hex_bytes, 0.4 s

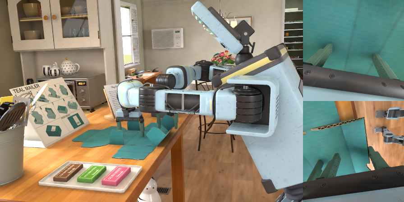R 56 404 1453, 0 100 -5, 96 -1 -29, 69. L -116 439 1475, 4 99 13, -95 0 30, 100. Base. Camera 1365, -1 19 98, 100 5 0

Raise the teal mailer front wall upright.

8047A68687FA812804F95800800800800800800164800800800
